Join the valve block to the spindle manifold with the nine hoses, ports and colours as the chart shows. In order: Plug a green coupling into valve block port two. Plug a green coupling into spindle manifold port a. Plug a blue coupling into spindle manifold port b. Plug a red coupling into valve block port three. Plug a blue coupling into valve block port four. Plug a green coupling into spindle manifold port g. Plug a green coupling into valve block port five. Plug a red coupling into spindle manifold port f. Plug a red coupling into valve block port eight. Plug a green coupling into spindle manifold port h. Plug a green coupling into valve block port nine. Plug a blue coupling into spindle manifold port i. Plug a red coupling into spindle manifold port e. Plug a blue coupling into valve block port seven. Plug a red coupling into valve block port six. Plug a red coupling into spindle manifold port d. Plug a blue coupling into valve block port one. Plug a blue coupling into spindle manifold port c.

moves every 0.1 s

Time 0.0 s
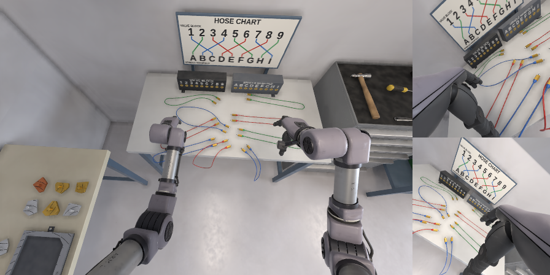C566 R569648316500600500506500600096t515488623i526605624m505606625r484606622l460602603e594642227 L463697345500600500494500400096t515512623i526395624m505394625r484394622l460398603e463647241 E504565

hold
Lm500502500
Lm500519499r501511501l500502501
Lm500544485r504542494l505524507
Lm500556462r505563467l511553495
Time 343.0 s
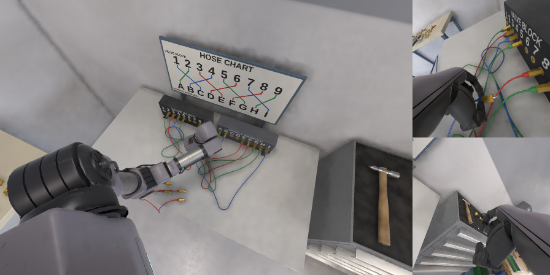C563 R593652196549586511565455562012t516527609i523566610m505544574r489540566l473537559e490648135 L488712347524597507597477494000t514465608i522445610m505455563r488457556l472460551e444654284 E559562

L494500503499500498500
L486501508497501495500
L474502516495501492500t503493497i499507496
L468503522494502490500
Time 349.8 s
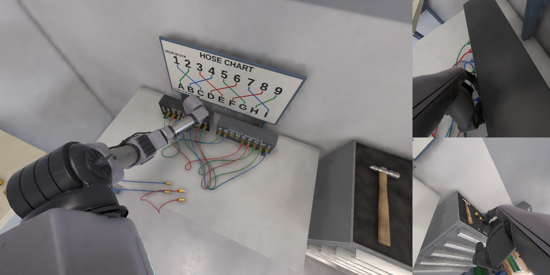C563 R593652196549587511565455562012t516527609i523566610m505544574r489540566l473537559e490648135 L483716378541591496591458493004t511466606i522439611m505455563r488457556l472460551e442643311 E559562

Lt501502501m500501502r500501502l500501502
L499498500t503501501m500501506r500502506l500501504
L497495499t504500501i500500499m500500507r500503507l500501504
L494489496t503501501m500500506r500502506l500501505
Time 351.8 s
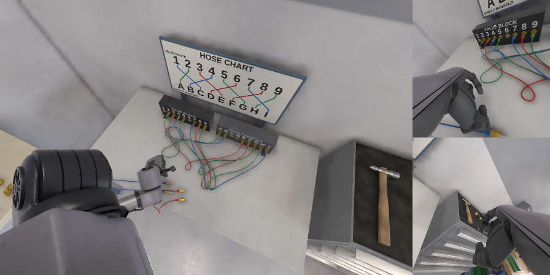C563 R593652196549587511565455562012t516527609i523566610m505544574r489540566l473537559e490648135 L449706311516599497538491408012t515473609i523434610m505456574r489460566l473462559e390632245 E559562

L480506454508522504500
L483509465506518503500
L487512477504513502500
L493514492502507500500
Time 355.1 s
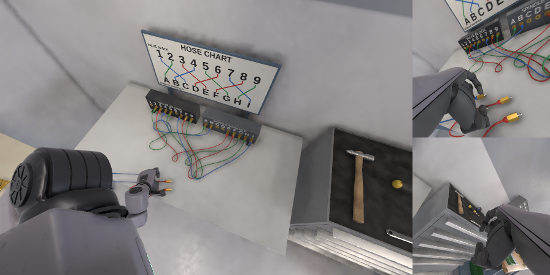C562 R592649200549587511564455562012t516527609i523566610m505544574r489540566l473537559e490645137 L441706301509600502521500402012t515473609i523434610m505456574r489460566l473462559e387619230 E559562

hold
hold
hold
L500500500500499500500
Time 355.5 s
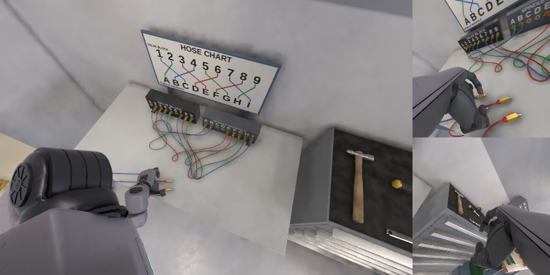C562 R592649200549587511564455562012t516527609i523566610m505544574r489540566l473537559e490645138 L441706301509600502521500402012t515473609i523434610m505456574r489460566l473462559e387619230 E559562

L501500500
L501502502500498500500
L500505503
L499509505500499501500
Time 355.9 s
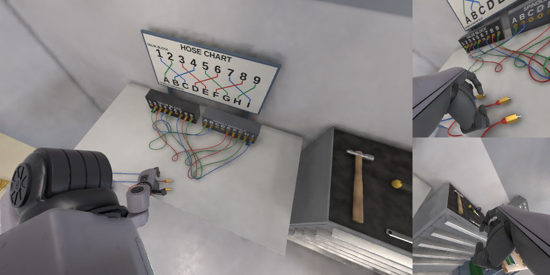C562 R592648200549586511564455562012t516527609i523566610m505544574r489540566l473537559e490645138 L441707302509600502523500403012t515473609i523434610m505456574r489460566l473462559e387620230 E559562

L498510505
L499509504
L499507503
hold
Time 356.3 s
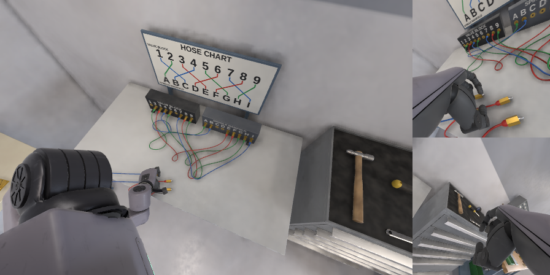C562 R592649200549587511564455562012t516527609i523566610m505544574r489540566l473537559e490645138 L440711304508600502524500403012t515473609i523434610m505456574r489460566l473462559e388622233 E559562

hold
hold
L500505500
L501511501
L502518502499500500500
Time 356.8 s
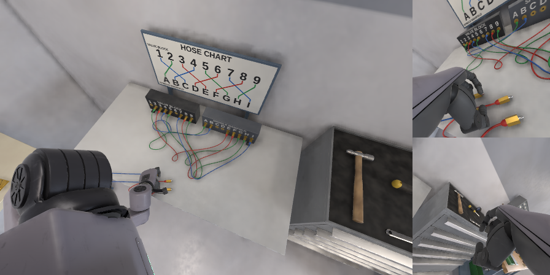C562 R592649200549587511564455562012t516527609i523566610m505544574r489540566l473537559e490645138 L440713304508600502524500403012t515473609i523434610m505456574r489460566l473462559e388623234 E559562

L502522503
L501522502
L500517501
L501511500
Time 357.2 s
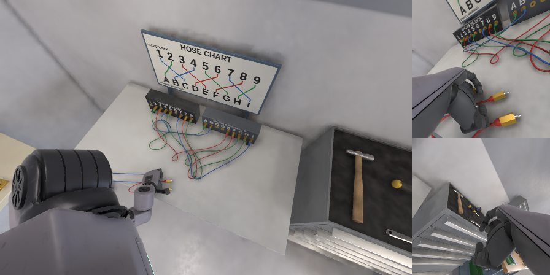C562 R592649200549587511564455562012t516527609i523566610m505544574r489540566l473537559e490645138 L441720305508600502524500403012t515473609i523434610m505456574r489460566l473462559e391627237 E559562

L503506500
L507503500
L510501501
L513500501
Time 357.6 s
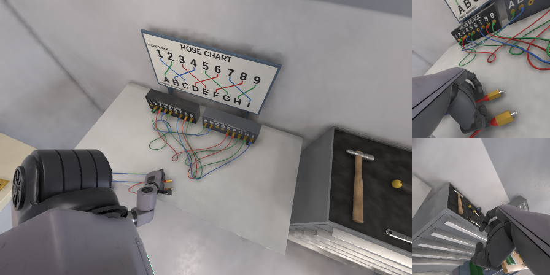C562 R592649200549587511564455562012t516527609i523566610m505544574r489540566l473537559e490645138 L443723305508600502524500403012t515473609i523434610m505456574r489460566l473462559e393629237 E559562

L513500501
L508500500
hold
L499501500
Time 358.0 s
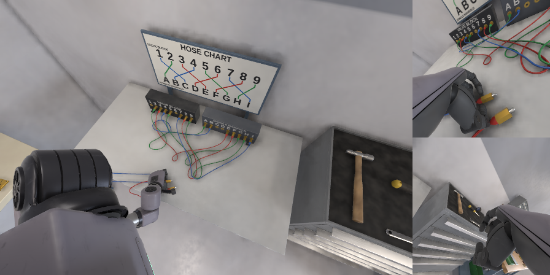C562 R592649200549586511564455562012t516527609i523566610m505544574r489540566l473537559e490645138 L447723305508600501524499403012t515473609i523434610m505456574r489460566l473462559e396631236 E559562

L498501500
hold
hold
hold
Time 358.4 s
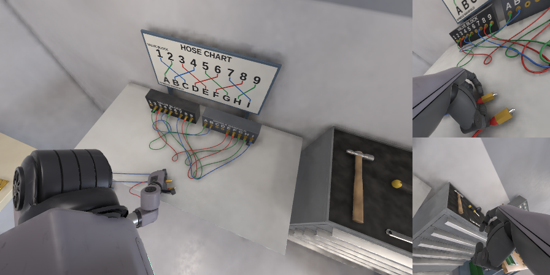C562 R592649200549587511564455562012t516527609i523566610m505544574r489540566l473537559e490645138 L446723305508600501524499403012t515473609i523434610m505456574r489460566l473462559e396631236 E559562

hold
hold
Lt501500500
hold
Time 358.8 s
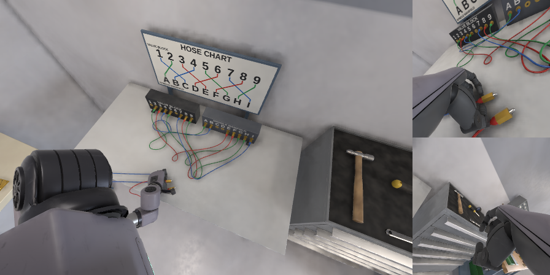C562 R592649200549587511564455562012t516527609i523566610m505544574r489540566l473537559e490645138 L446723305508600501524499403012t515473609i523434610m505456574r489460566l473462559e396631236 E559562

hold
hold
Li500501500
Lt500496500i500504500
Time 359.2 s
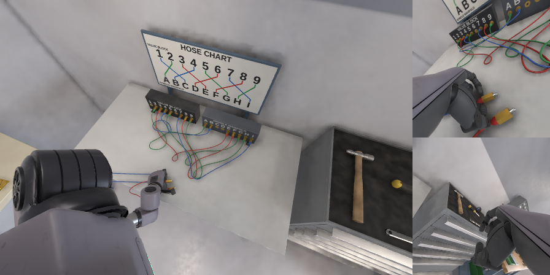C562 R592649200549587511564455562012t516527609i523566610m505544574r489540566l473537559e490645138 L446723305508600501524499403012t516473609i523434610m505456574r489460566l473462559e395631236 E559562

Lt500495500i500505500
Li500505500
Li500505500
Lt500498500i500505500
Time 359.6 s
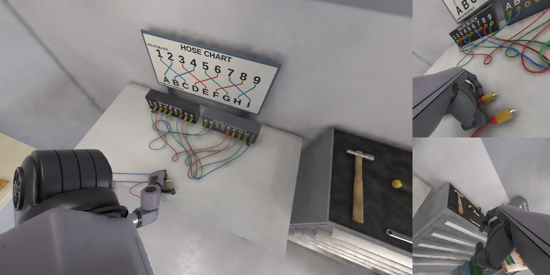C562 R592649200549587511564455562012t516527609i523566610m505544574r489540566l473537559e490645138 L446723305508600501524499403005t516468609i522440610m505456574r489460566l473462559e395631236 E559562

Li500505500
Lt499497500i499505500
Lt500498499i500503499
Lt500495498i499506497m500500498r500499498l500500498
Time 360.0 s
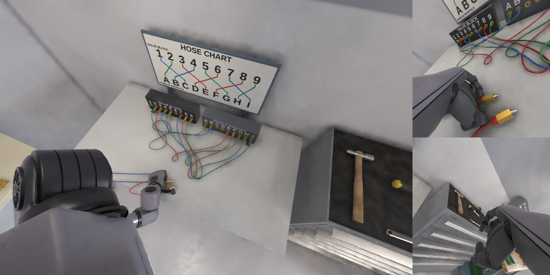C562 R592649200549587511564455562012t516527609i523566610m505544574r489540566l473537559e490645138 L446723305508600502524500403002t515467609i522444610m505456574r489460566l473462559e396631236 E559562

Lm500500497r500500497
Lt501495498m500500497l500500497
Lm500500497r500500497
Lm500500497r500500497l500500498
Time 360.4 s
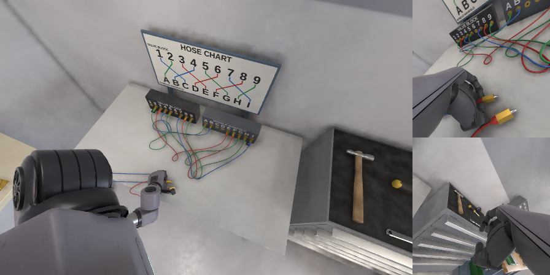C562 R592649200549587511564455562012t516527609i523566610m505544574r489540566l473537559e490645138 L446723305508600502524500403001t515466608i522445610m505456570r489460562l473462556e396631236 E559562

L500498500m500500497l500500498
L500495500m500500497r500500497l500500498
L500492500
L500488501m500500497r500499498l500499498
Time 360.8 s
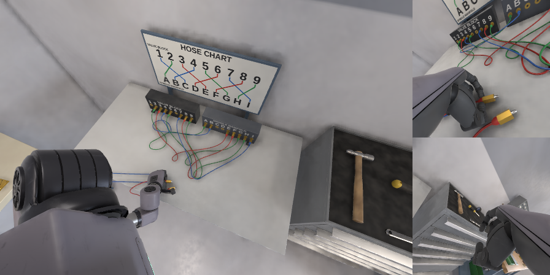C562 R592649200549587511564455562012t516527609i523566610m505544574r489540566l473537559e490645138 L446721305508600502524500403001t515466608i522445610m505456567r489460559l473462554e395630236 E559562

L500482502
L501476505
L502470510m500499499r500499499l500499499
L504469514
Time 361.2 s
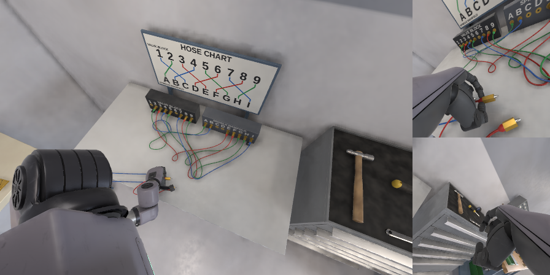C562 R592648200549587511564455562012t516527609i523566610m505544574r489540566l473537559e490645138 L447712307508600502524499403001t515466608i522445610m505456564r488459558l473461553e392627235 E559562

L504471516
L504476515r500499499l500499499
L503483511
L502490506
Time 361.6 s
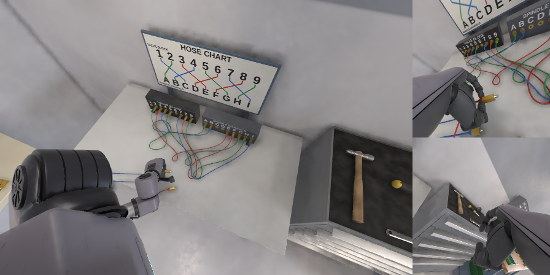C562 R592649200549587511564455562012t516527609i523566610m505544574r489540566l473537559e490645137 L448702313508600501524499403001t515466608i522445610m505455564r488457557l472460551e389627240 E559562

L501496502
hold
hold
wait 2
L500500501
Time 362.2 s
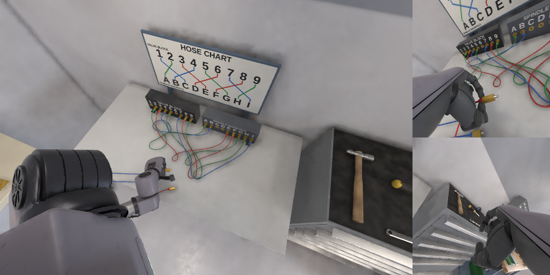C562 R592649200549587511564455562012t516527609i523566610m505544574r489540566l473537559e490645138 L448701313508600501524499403001t515466608i522445610m505455564r488457556l472460551e389627240 E559562

hold
hold
hold
hold
L499500506500496500500t501494497i500506496m500500499
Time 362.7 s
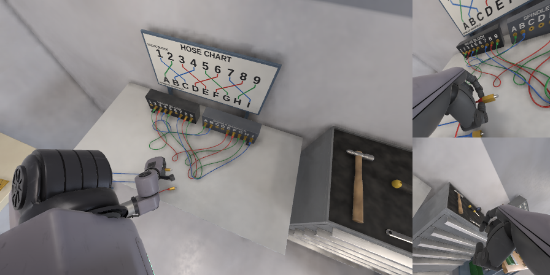C562 R592649200549587511564455562012t516527609i523566610m505544574r489540566l473537559e490645138 L448701314508600501524499403001t515466608i522445610m505455564r488457556l472460551e389627241 E559562

L498501513500492499500
L497503527499484499500t501493497i499507496
L495506538497477499500r500500499
L495507549497471498500t502493497
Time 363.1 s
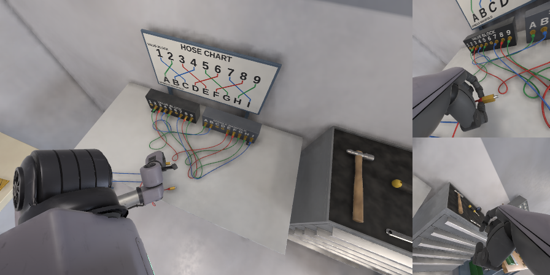C562 R592648200549587511564456562012t516527609i523566610m505544574r489540566l473537559e490645138 L447702323510600501543497410001t514466608i522446609m505455563r488457556l472460551e389631254 E559562

L494507553497468498500t502491496i499509495
L493507557497465499500t502490496
L493507559496464499500t502488495i499511493
L494507558496464499500t503487494i499512492
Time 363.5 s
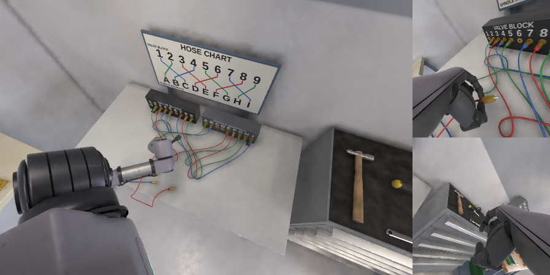C562 R592648200549586511564455562012t516527609i523566610m505544574r489540566l473537559e490645138 L444706345512599502579491440000t514465608i521446609m505455563r488457556l472460551e394635283 E559562

L494507557497465499500t504486493i499513491
L495507553497469499500i499513492
L497507550497472499500
L501507546498479499500
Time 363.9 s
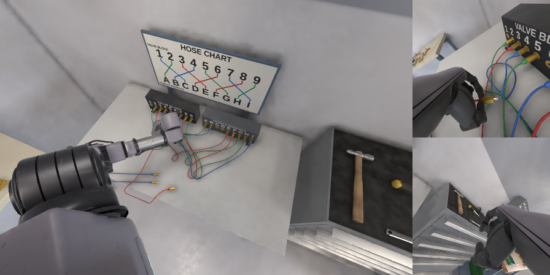C562 R592649200549586511564455562012t516527609i523566610m505544574r489540566l473537559e490645138 L442709368513599503597487482000t514465608i521446609m505455563r488457556l472460551e407635304 E559562

L505508543499485500500
L508507535500493500500
L510506528
L509504523
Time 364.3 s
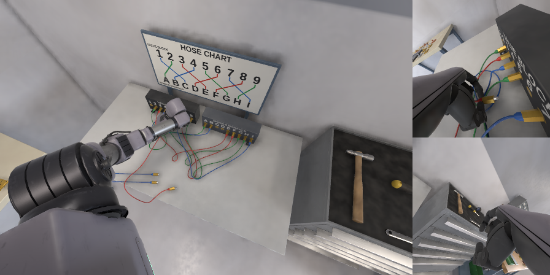C562 R592649200549586511564455562012t516527609i523566610m505544574r489540566l473537559e489645138 L445712383514599504599486496000t514465608i521446609m505455563r488457556l472460551e423636313 E559562

L508503519
L505501513
L503500507t504488495i499511493
L501500503t503492497i500508496m500500499l500500499
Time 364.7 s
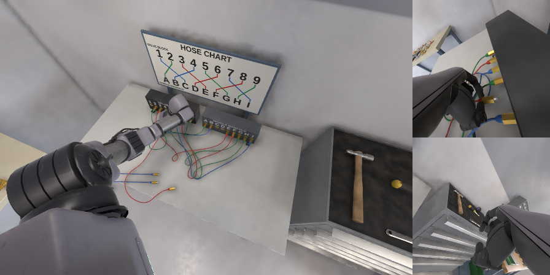C562 R592649200549586511564455562012t516527609i523566610m505544574r489540566l473537559e490645138 L447712389514599504599487495000t514465608i521446609m505455563r488457556l472460551e430636316 E559562

Lt503494498i500507497
Lt503493497
hold
L501500500500499500500
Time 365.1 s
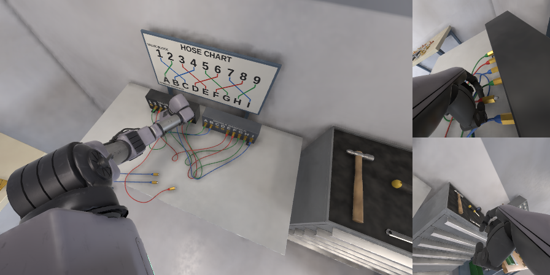C562 R592649200549587511564455562012t516527609i523566610m505544574r489540566l473537559e490645138 L447712389514599504599487495000t514465608i521446610m505455562r488457556l472460550e431636316 E559562

L501500502501499500500
L502500504502498500500
L503500507502497500500
L505500509502497500500
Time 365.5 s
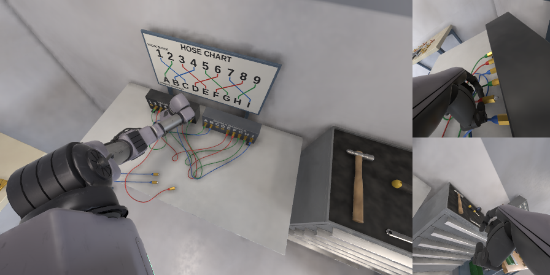C562 R592649200549587511564456562012t516527609i523566610m505544574r489540566l473537559e490645138 L448712391513599506599487498000t514465608i521446610m505455562r488457556l472460550e433636316 E559562

L505500511
L505499510
L505498510501500501500
L504498509
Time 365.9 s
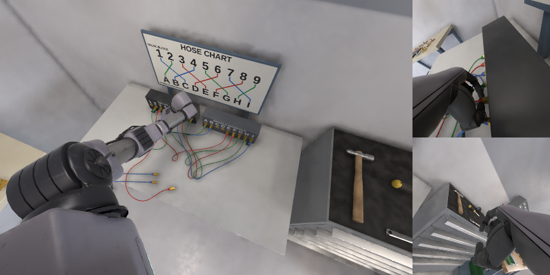C562 R592649200549587511564455562012t516527609i523566610m505544574r489540566l473537559e490645138 L450712395513599508599487499000t514465608i521446610m505455562r488457556l472460550e439636319 E559562

L504498509501500500500t503492497i500508495
L504497509t503490496i499510494
Lt503489495i499511493
Lt504488494i499512492
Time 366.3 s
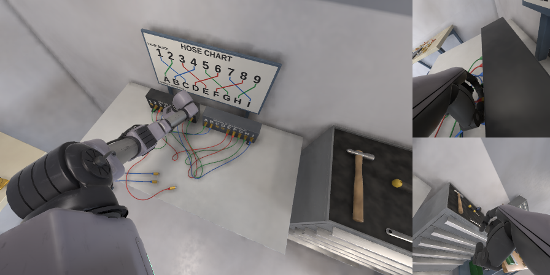C562 R592649199549587511564456562012t516527609i523566610m505544574r489540566l473537559e490645138 L451712396512599508599488500000t513465608i521446610m505455562r488457556l472460550e441635320 E559562

Lt504487494i499513492
Lt505486493i499514490
hold
L504498507t505483491i498518488m500500501l500500501
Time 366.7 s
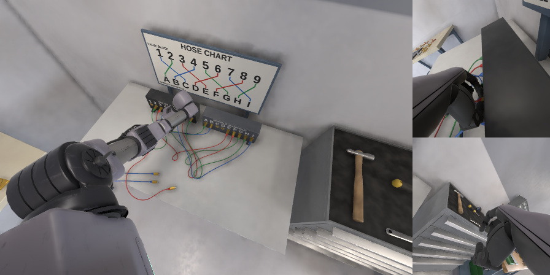C562 R592649199549587511564456562012t516527609i523566610m505544574r489540566l473537559e490645138 L450712396512599508599488500000t513464608i521446610m505455562r488457556l472460550e441635320 E559562

L504497508t506480488i499520485
L505496510
L506496512t506480489
L507495515
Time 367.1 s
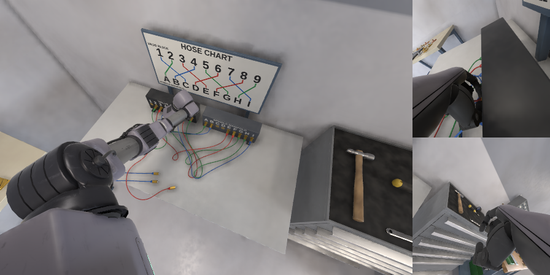C562 R592649199549587511564456562012t516527609i523566610m505544574r489540566l473537559e490645138 L451712396512599508599488500000t512463607i521446610m505455563r488457556l472460551e443634321 E559562

L509494516
L510494518
L510494518
L509494516
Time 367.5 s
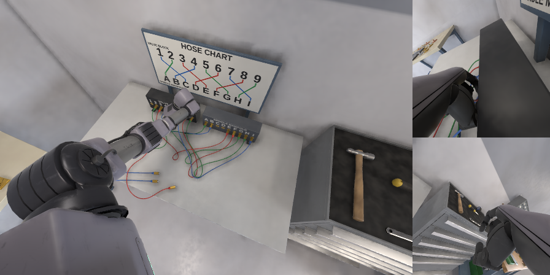C562 R592649199549587511564456562012t516527609i523566610m505544574r489540566l473537559e490645138 L451712398511599507599489501000t511462607i522446610m505455563r488457555l472460551e446633322 E559562

hold
hold
L507495513
L506496510
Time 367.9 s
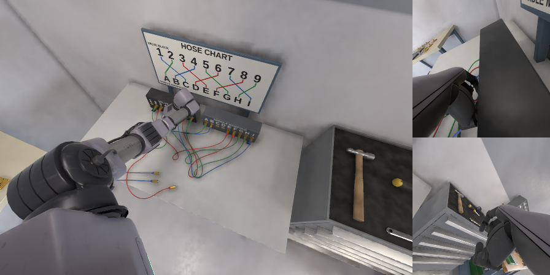C562 R592650199549587511565456562012t516527609i523566610m505544574r489540566l473537559e490646138 L452713398512599508599488501000t511462607i522446610m505455563r488457555l472460551e446635322 E559562

L503498505
L500500501
L499502498
L498502496
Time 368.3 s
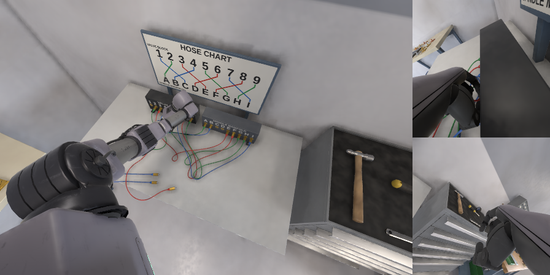C562 R592649200549587511564455562012t516527609i523566610m505544574r489540566l473537559e490645138 L451712397513599509599487500000t512462608i521446610m505455563r488457555l472460551e441635320 E559562

L498502496
hold
hold
L498502498t503490495i499511494
L499502500t500499500i500501500
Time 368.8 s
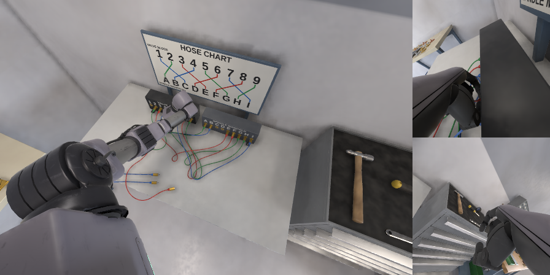C562 R592648200549586511564455562012t516527609i523566610m505544574r489540566l473537559e490645137 L450712397513599509599487499000t512463608i521446610m505455563r488457556l472460551e440635319 E559562

Lt500501500i500499500
hold
Lt500500499i500499499
Li500498500
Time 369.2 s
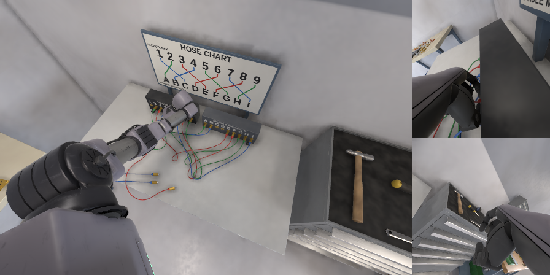C562 R592649200549586511564455562012t516527609i523566610m505544574r489540566l473537559e490645138 L451712397513599509599487499000t512466608i522445610m505455563r488457555l472460551e441635320 E559562

Lt501504499i501494500r500500501
Lt503505500i501491500m500501505r500502505l500501504
L498500499t504506500i501490500m500500506r500503506
L497499499t504505501i501490501m500500506r500502507l500501504
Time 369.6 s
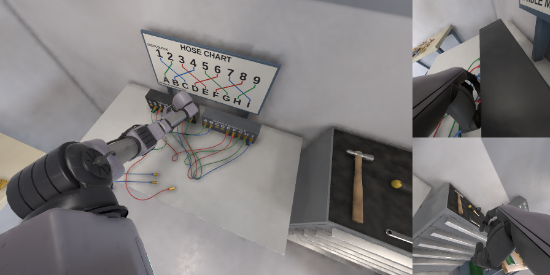C562 R592648200549586511564455562012t516527609i523566610m505544574r489540566l473537559e490645138 L451712397513599509599487499005t514469607i522442608m505456567r489459560l473461554e441635320 E559562

L495496498t503504501i501491502m500500506r500501506l500501504
L494491496m500501505r500500504l500501504
L493485492t500504500i501490502m500501504l500501503
L494481485500502500500t499501500i501496501r500500501
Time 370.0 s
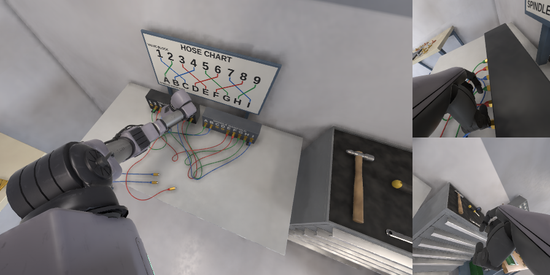C562 R592649200549587512564455562012t516527609i523566610m505544574r489540566l473537559e490645137 L449707394513599509599487499015t517474608i523431610m505457574r489460565l473462559e435635319 E559562

L494480476500506500500i500501500
L494483465500512500500t499498500i500504499
L496488455500519500500
L500495446501528500500i500502500
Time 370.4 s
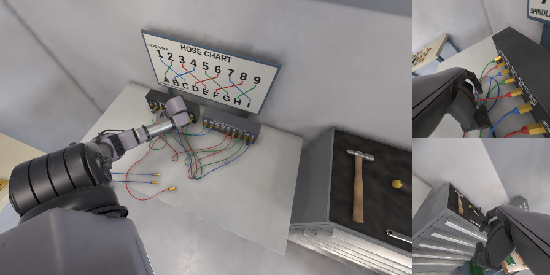C562 R592649200549587512564455562012t516527609i523566610m505544574r489540566l473537559e490645137 L447701382513599508598488483013t516473608i523433609m505457574r489460566l473462559e414634312 E559562

L502500441501534500500
L503504441501535500500
L503504442501535500500
L503504443502534500500
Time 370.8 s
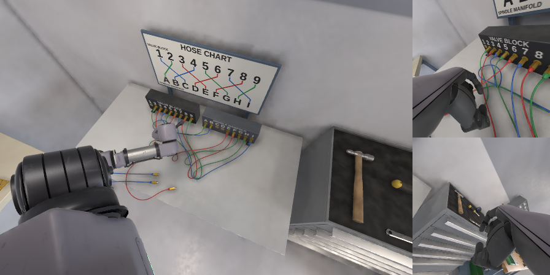C562 R592649200549587511564455562012t516527609i523566610m505544574r489540566l473537559e490645137 L449702355515599503575490435011t516472608i523434610m505457574r489460566l473462559e396633294 E559562

L503504446502533500500
L503503453501529500500
L503502461501524500500
L502502474501516500500
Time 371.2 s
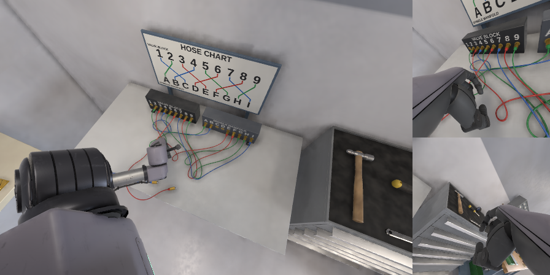C562 R592649200549587511564456562012t516527609i523566610m505544574r489540566l473537559e490645138 L450703339515599499548492413011t516472608i523434610m505457574r489460566l473462559e388631274 E559562

L501501484501510499500
L500501494500504499500
L500500499
hold
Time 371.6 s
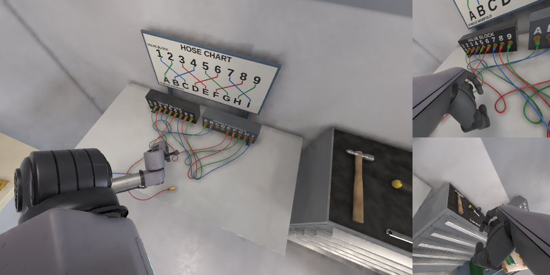C562 R592649200549587511564455562012t516527609i523566610m505544574r489540566l473537559e490645138 L450703334515599499540493409011t516472608i523434610m505457574r489460566l473462559e386630269 E559562

hold
B499498502
B498487510
B496471522
B494456532
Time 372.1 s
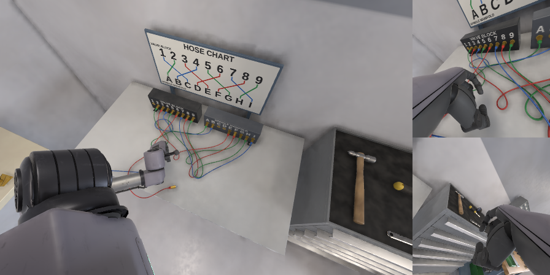C561 R593649200549587512564455563012t516527609i523566610m505544574r489540566l473537559e491645136 L449703333515599499541493409011t516472608i523434610m505457574r489460566l473462559e387630266 E559562

B493449537
B494451535
B495461529
B497479516
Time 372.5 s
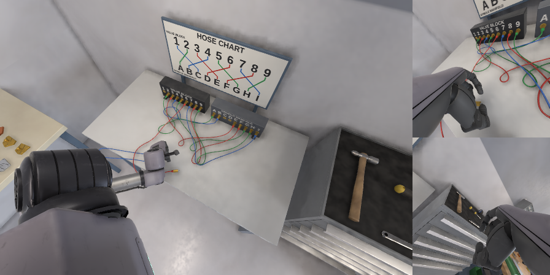C562 R594649198549586512564456563012t516527609i523566610m505544574r489540566l473537559e492646136 L450704331516599498541492409011t516472608i523434610m505457574r489460566l473462559e387631266 E559562

hold
hold
hold
hold
